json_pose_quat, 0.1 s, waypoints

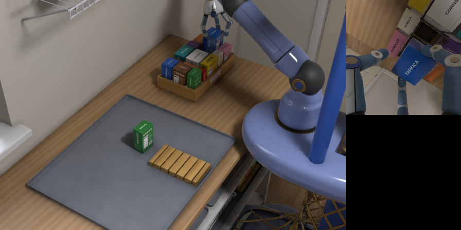R 526 -290 160, -25 2 -97, 97 -2 -25, 68, tips 0 -39 145, 40 20 146, -39 19 146. Base. Camera -266 1371 1273, 39 -65 -65, -85 -52 1
{"arm": {"position": [0.526, -0.290, 0.160], "rotation": [0.095, -0.710, -0.693, 0.081], "gripper": 0.068, "thumb": [0.000, -0.039, 0.145], "index": [0.040, 0.020, 0.146], "middle": [-0.039, 0.019, 0.146]}, "base": [0.000, 0.000, 0.000]}

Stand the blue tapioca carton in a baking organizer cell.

{"arm": {"position": [0.525, -0.291, 0.146], "rotation": [0.093, -0.707, -0.696, 0.081], "gripper": 0.054, "thumb": [0.000, -0.039, 0.146], "index": [0.030, 0.017, 0.145], "middle": [-0.029, 0.017, 0.145]}, "base": [0.000, -0.001, 0.000]}
